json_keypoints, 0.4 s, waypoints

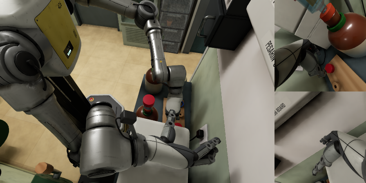R 555 -376 1128, 63 68 -37, 73 -69 -3, 104, tips 9 -10 133, 25 112 135, 7 113 135, -11 113 131. L 592 -219 813, 27 -9 -96, 30 95 0, 42, tips 12 -11 134, 16 -91 135, 6 -47 80, -11 -43 71. Base. Camera 417 -482 1474, -1 53 -85, 100 0 -2
{"right": {"points": [479.5, -457.4, 1172.4, 510.1, -333.1, 1129.7, 600.0, -418.0, 1126.1], "thumb": [8.8, -10.0, 133.1], "index": [24.9, 112.2, 134.9], "middle": [6.5, 112.7, 135.3], "ring": [-11.4, 113.1, 131.4]}, "left": {"points": [558.8, -208.4, 927.4, 600.9, -189.6, 812.4, 582.5, -248.6, 812.7], "thumb": [12.0, -10.9, 134.3], "index": [16.4, -90.6, 135.4], "middle": [6.4, -47.3, 80.1], "ring": [-10.7, -43.5, 70.9]}, "base": [0.0, 0.0, 0.000]}

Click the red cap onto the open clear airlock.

{"right": {"points": [479.5, -457.5, 1172.2, 510.1, -333.1, 1129.6, 600.0, -418.0, 1126.2]}, "left": {"points": [600.5, -233.6, 853.9, 643.7, -215.2, 739.2, 625.5, -274.2, 739.5], "thumb": [12.0, -11.9, 134.2], "index": [16.4, -90.3, 135.4], "middle": [6.2, -47.4, 79.5], "ring": [-10.7, -43.5, 71.0]}, "base": [-0.1, 0.0, 0.000]}
